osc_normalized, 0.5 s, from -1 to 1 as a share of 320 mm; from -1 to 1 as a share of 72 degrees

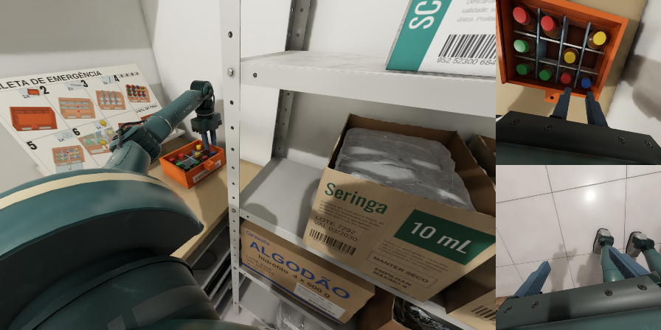R -104 -301 478, -1 0 -100, -31 95 0, 110. L 433 632 955, 1 -2 -100, 99 16 1, 28. Base. Head 46 35. Camera 91 63 1315, 57 58 -58, 72 -70 0

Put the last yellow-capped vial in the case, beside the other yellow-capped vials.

[0.000, 0.000, 0.000, 0.000, 0.000, 0.000, -1.00, -0.340, -0.233, 0.037, -0.087, -0.014, -0.001, 0.49, 0.000, 0.001, 0.000, 0.000, 0.000]
